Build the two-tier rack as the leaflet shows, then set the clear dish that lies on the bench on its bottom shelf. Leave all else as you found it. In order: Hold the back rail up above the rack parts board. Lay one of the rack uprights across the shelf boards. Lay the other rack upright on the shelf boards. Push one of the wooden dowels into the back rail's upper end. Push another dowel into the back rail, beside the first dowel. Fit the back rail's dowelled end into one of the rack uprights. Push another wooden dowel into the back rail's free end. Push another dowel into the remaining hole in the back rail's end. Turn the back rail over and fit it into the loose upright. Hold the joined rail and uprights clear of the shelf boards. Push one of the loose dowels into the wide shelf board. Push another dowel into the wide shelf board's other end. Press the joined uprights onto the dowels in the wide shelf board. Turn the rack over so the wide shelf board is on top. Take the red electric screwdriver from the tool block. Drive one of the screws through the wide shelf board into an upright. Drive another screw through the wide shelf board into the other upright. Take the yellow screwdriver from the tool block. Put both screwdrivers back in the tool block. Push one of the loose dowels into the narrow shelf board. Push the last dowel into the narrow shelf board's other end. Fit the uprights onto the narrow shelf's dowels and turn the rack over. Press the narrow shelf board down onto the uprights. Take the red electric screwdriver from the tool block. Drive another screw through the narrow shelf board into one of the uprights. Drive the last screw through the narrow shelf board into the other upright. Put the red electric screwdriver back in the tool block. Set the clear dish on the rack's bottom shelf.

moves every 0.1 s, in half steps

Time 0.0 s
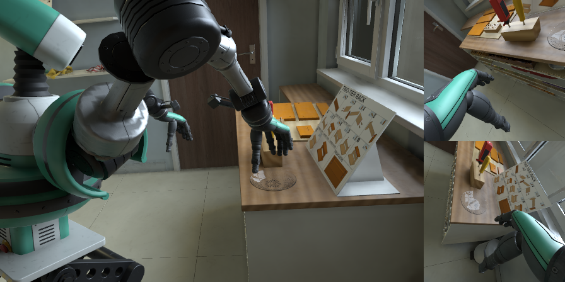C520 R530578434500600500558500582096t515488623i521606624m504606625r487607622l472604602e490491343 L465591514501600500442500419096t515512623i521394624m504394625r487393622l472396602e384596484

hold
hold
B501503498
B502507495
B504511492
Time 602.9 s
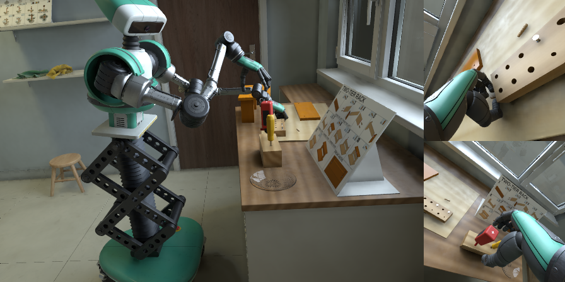C520 R541559567502600502599498483073t515503624i521591625m504591625r488591622l473593608e482562510 L580627651502597524400500506007t518469606i518437608m506457574r490460566l479461560e473574662

Li500505500
Lt500498500i500504501
Li500504501
Lt500498500i501505500
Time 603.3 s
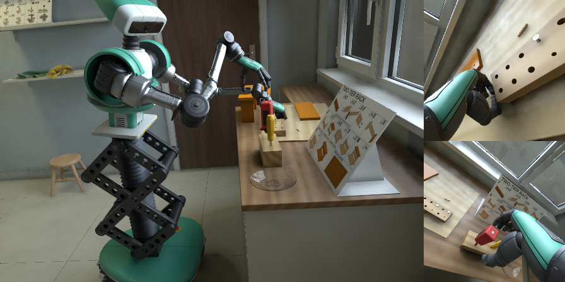C520 R541559567502600502599498483073t515503624i521591625m504591625r488591622l473593608e482562510 L580627651502597524400500506000t518464606i519443608m506457574r490460566l479461560e473574662

Lt500498500i501505500
Lt500501500i500501500
Lt500499498i500502498m500500499r500500499l500499499
Lt500497498i500503498m500500497r500500497l501500497
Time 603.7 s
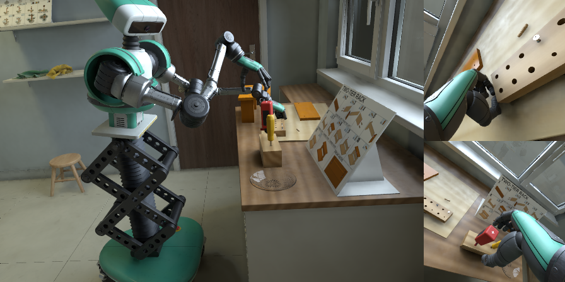C520 R541559567502600502599498483073t515503624i521591625m504591625r488591622l473593608e482562510 L580627651502597524400500506000t518464606i519445608m506457574r490460566l479461559e473574662

Ll501500497
Lm500500497r500500497l501500497
Lm500500497r500500497l500500497
Lt501496498i501504498m500500497r500500497
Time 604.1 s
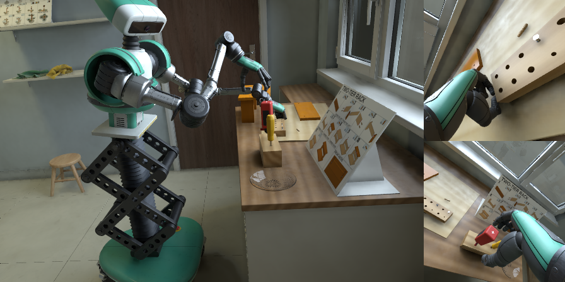C520 R541559567502600502599498483073t515503624i521591625m504591625r488591622l473593608e482562510 L580627651502597524400500506000t518464606i519445608m506456570r490460562l479461555e473574662

Lm500500497r500500497l500499498
hold
Lt500496498m500500497r500499498l500499499
hold
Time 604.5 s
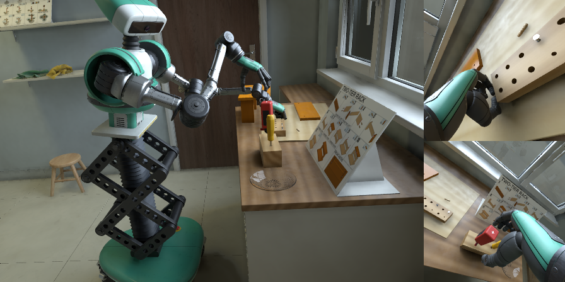C520 R541559567502600502599498483073t515503624i521591625m504591625r488591622l473593608e482562510 L580627651502597524400500506000t518464606i519446607m507456566r490459559l479460553e473574662

hold
L500500500m500499499r500499499l500499499
L500496500
L500494500
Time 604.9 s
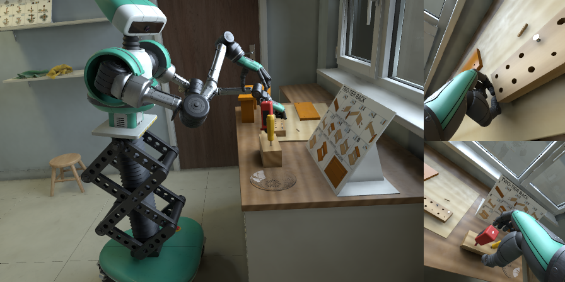C520 R541559567502600502599498483073t515503624i521591625m504591625r488591622l473593608e482562510 L580627651501597524400500506000t518464606i519446608m507455565r490458558l478459552e473574662

L500492500t500497499i500502499
Lt500498499m500500501r500500501l501501501
L500496500m500501502r500500502l501501502
hold
Lm500500502
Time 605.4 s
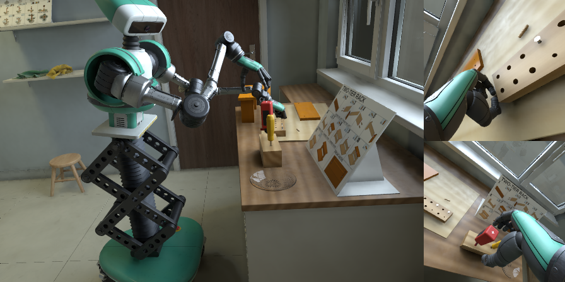C520 R541559567502600502599498483073t515503624i521591625m504591625r488591622l473593608e482562510 L580626651501597524400500506000t518464606i519445608m507456566r490458559l479460554e473574662

L502498499
L510498497500498500500
L522498495500496500500
L533498494500494500500
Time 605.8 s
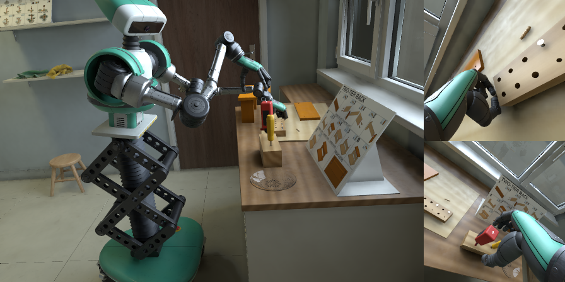C520 R541559567502600502599498483073t515503624i521591625m504591625r488591622l473593608e482562510 L582626651501597524400500505000t518464606i519445608m507456568r490458560l479460554e475574660

L535498492500492500500
L536498494502492499500
L538498493502492499500
L538500493500494500500
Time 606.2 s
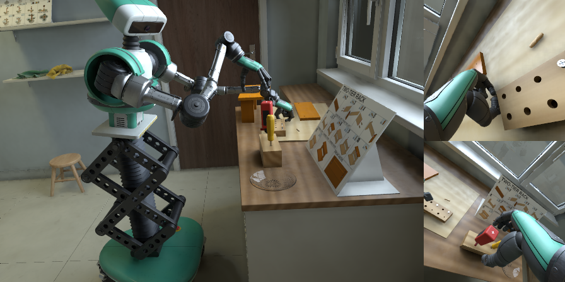C520 R541559567502600502599498483073t515503624i521591625m504591625r488591622l473593608e482562510 L590626650500597524400500499000t518464606i519446608m507456568r490458560l479460554e483570652

L538500493499494498500
L533502494502494499500t500497499
L528502493502494499500i500503499
L519504495m500500499
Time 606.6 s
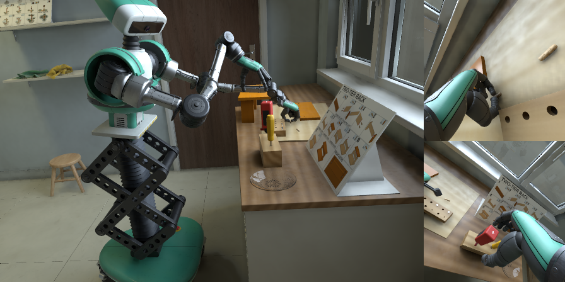C520 R541559567502600502599498483073t515503624i521591625m504591625r488591622l473593608e482562510 L597626648498597524400500494000t518464606i519445608m507456568r490458560l479460554e491564642

L509508498r499500499l500500499
L503506500t501498499
Lr499500500l500500501
Lm500500501r500500501
